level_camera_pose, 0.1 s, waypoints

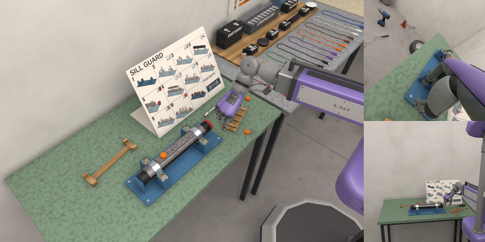R 155 829 709, -8 100 4, -62 -1 -79, 14, tips 15 25 122, 15 71 123, 6 36 87, -8 31 79, -18 32 70. Base. Camera 929, -2 75 66, 100 2 0
R539707427492600504438499421014t500500500i500500500m500500500r500500500l500500500 B500500500

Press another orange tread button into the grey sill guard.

R556713433498600501455500411014i500499500l500500501
